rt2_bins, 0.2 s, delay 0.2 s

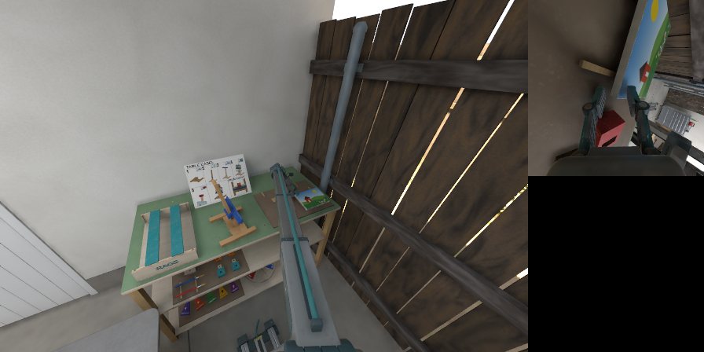R 838 -497 42, -57 -39 -72, -64 -33 69, 36. Base. Camera 35 132 856, 75 -36 -55, -43 -90 0

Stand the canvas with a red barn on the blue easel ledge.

0 126 127 128 128 128 128 159 128 128 128
